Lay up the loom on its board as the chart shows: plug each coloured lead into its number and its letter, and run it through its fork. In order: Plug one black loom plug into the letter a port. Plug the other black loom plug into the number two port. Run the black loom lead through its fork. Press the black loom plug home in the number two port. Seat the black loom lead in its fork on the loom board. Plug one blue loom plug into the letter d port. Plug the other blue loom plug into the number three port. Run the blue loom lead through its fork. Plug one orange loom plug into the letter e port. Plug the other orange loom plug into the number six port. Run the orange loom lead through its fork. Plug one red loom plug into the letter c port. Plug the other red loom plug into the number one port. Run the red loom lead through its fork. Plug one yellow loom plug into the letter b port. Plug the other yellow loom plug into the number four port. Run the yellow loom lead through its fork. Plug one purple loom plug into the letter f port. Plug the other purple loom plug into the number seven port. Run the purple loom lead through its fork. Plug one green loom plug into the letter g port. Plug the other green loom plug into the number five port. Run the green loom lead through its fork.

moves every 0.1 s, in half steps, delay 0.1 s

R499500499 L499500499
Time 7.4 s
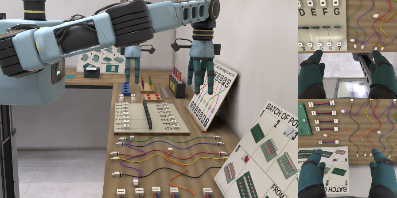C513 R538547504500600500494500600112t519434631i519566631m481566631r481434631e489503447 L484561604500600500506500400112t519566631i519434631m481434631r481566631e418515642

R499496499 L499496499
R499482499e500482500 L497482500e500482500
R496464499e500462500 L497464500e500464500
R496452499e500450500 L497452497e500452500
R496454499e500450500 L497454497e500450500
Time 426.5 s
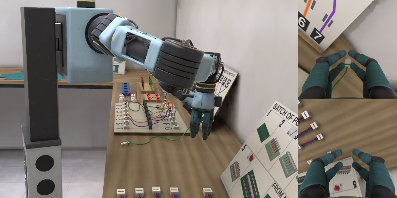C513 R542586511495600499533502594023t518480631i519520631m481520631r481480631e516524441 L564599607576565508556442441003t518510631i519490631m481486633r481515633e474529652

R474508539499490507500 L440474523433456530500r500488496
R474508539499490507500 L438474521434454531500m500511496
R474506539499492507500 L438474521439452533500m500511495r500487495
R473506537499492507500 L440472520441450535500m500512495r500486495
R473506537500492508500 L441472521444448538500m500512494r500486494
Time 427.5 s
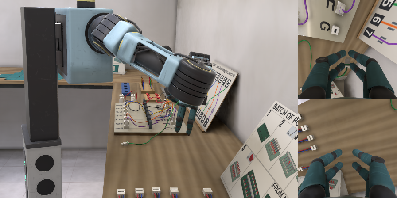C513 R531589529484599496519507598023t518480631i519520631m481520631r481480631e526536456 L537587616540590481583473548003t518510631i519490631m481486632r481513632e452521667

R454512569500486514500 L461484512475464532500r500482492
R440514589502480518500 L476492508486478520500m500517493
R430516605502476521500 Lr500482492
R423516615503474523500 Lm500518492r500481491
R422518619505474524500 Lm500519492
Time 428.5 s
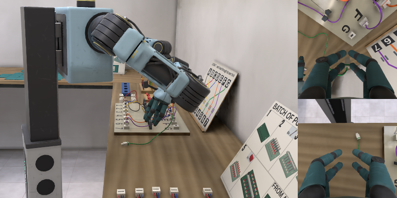C513 R502595571456589488485506599023t518480631i519520631m481520631r481480631e530552502 L529584619527593473571500570003t518510631i519490631m481487632r481513632e448520669

R463558553502488532500
R483564520499494530500 Lm500523489r500477489
R500558500499500524500 Lm500524489r500477488
R504538493500502514500 Lr500476488
Lm500525488
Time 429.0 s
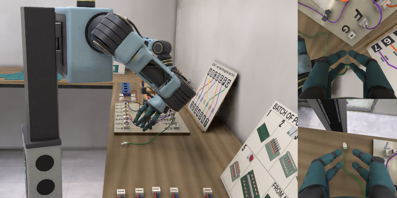C513 R494605583438577483475501597023t518480631i519520631m481520631r481480631e522557516 L529584619527593473571500570003t518510631i519490631m481487632r481513632e448520669

Lr500475487
R500502497500500500500 Lm500526487
hold
Lm500527486r500474486
hold
Lm500528486r500473486
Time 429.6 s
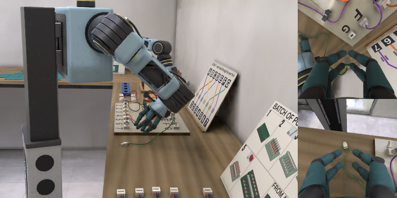C513 R495607582436575484476500597023t518480631i519520631m481520631r481480631e522557515 L529584619527593473571500570003t518510631i519490631m481487632r481513632e448520669

L497500497m500528485r500473485
Lr500472485
Lm500529485
L500500497m500529484r500471484
Lm500530484
hold
Lm500531483r500470483
R491504497499500504500
R480510492496500513500 Lm500531482r500469482
R461520485495500526500 Lm500532482
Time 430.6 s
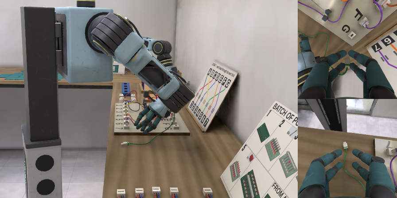C513 R495607582436575484476500597023t518480631i519520631m481520631r481480631e522557515 L529583619527593473571500570003t518510631i519490631m481487632r481513632e448520669

R443530479492500540500 Lr500468482
R437538476491500544500 Lm500533481r500468481
R443542479491500538500
R460540484494500527500 Lm500533480r500467480
R476534491 Lm500534480
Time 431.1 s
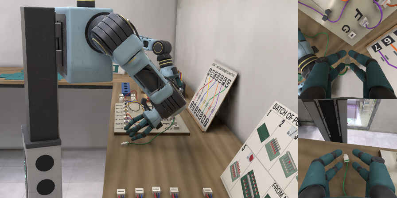C513 R484613578419554480475500597023t518480631i519520631m481520631r481480631e515563517 L529583619527593473571500570003t518510631i519490631m481487632r481513632e448520669

R489524495 Lr500466480
R496514496 Lm500534479r500466479
Lm500535479
Lr500465479
Lm500536478r500465478
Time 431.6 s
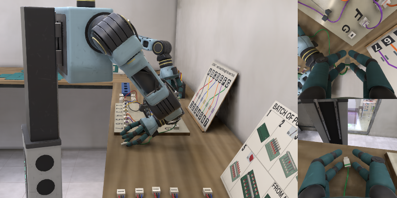C513 R481618577415549479476500597023t518480631i519520631m481520631r481480631e512564518 L529583619527593473571500570003t518510631i519490631m481487632r481513632e448520669

hold
Lm500536477r500464477
hold
Lm500537477r500463477
Lm500537476r500463476
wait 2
Rt500504500i500495500m500495500r500505500
hold
Rt500504500i500495500m500495500 Lm500537475r500463475
R500504500t500504500i500495500m500495500r500505500
Rt500504500i500495500m500495500r500505500
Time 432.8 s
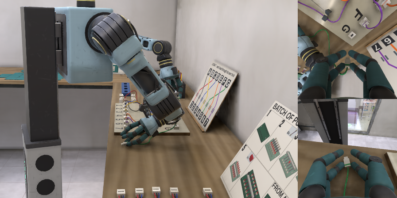C513 R481618577416549479476500597014t518485631i519515631m481516631r481484631e512564518 L529583619527593473571500570003t518510631i519490631m481487632r481513632e448520669

Rt500504500i500495500m500499500r500501500
Rt500504500i500495500r500500499
Rt500504500i500495500r500500499
Rt500504500i500495500
R500504497t500504500i500496500
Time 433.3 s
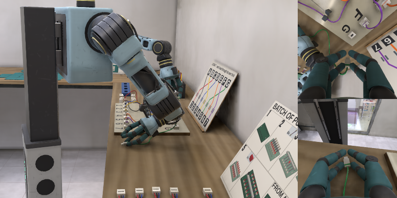C513 R481617577415549479475499597000t518491631i519507631m481515632r481484631e512564518 L529583619527593473571500570003t518510631i519490631m481487632r481513632e448520669

Ri500499500m500498499
Rt500505497i500491495m500489495r500510496
Rt500502499i500495498m500493498r500505499
Rt500502499i500495498m500493499r500506499
Rm500494499
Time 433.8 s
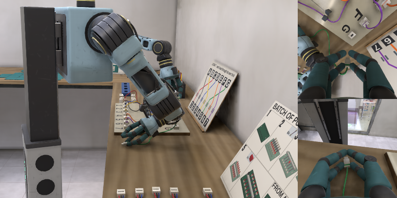C513 R481618577415549479476500597000t518493631i519506631m481514631r481485631e512564518 L529583619527593473571500570003t518510631i519490631m481487632r481513632e448520669

Ri500495498
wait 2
R497488497507500496500i500496498
R496470496512498490500t500500499i500499499m500495499r500505499e523500461
R498444493525498482500t500498500i500503500m500496499r500505499e537496441 L499500499500498500500
R503426489535496475500t500497500i500504500m500497499 L499500501500492500500
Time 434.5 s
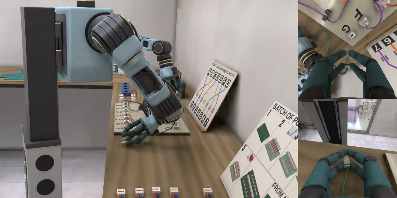C513 R481616577417552480475497597000t518492631i519506631m481513631r481485632e514565516 L529583619527593473571500570003t518510631i519490631m481487632r481513632e448520669

R522424488543494469500m500496499r500506499 L504500510500478506500
R544434486544490465500m500495499r500507499 L510500521502462510500e510488498
R568450487543488464500m500494499r500508498 L515498531503446514500
R583462485543486461500m500493498r500509498 L518498539505434515500
R589470485541486459500m500492498 L519498541506428514500
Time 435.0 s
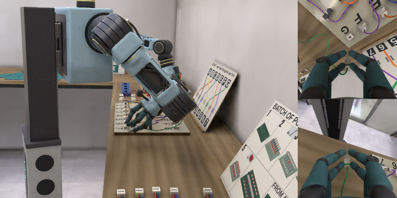C513 R488601575433574496467475591004t518490631i519510631m481514632r481486632e523561501 L531583622527594479556503583003t518510631i519490631m481487632r481513632e449519668

R592472485540484458500m500491497r500510497 L519498541507424513500
R593472487537482455500m500490497 L519498541507424510500
R593472487534482455500r500511496 L521498542507424507500
R592472485531482453500m500489496r500512495 L521498542506424503500
R592474485530482451500m500488496 L521498542507424501500e522492491
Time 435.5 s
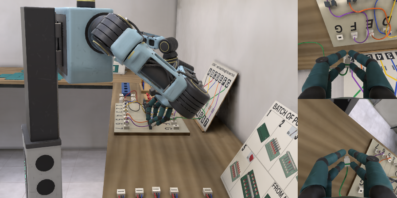C513 R509595573459590515446463576004t518490631i519510631m481514632r481486633e529553489 L535583632524597498502502600003t518510631i519490631m481487632r481513632e454518667

R590474487529480450500r500513495 L519498543507424498500e524494490
R590474487527480448500m500487495 L519498543508424497500e525496488
R590474487523480447500m500486495r500514494 L521500542510424493500e527498487
R590474487521480446500m500485494r500515494 L521500542510426490500
R589474485519482446500r500515493 L521498542510426487500
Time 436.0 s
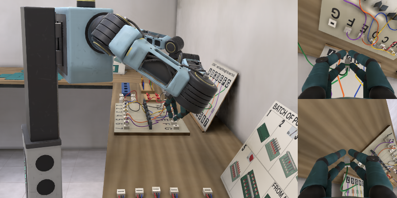C513 R530589570491595531424473559004t518490631i519510631m481514633r481487632e532546477 L540582642521596516447497585003t518510631i519490631m481487632r481513632e460517664

R586476485516482446500m500484493r500516493 L518498539508430486500
R569480488512486456500 L515498531508442486500
R551486493509490467500m500483493r500517492 L510500524507458490500
R528494497505496480500m500482492 L505500513506476494500
Rr500518491
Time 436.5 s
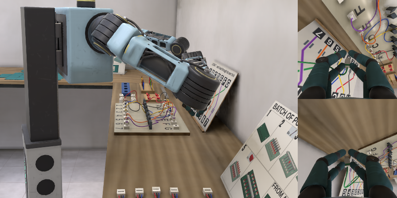C513 R548584568519588543412497546004t518490631i519510631m481514632r481487632e531542469 L544582651518593531413500550003t518510631i519490631m481487632r481513632e464518662

R501502499500500497500m500481492
Rr500519491
Rm500480491r500520491
hold
Rm500479490r500521490 B498503496
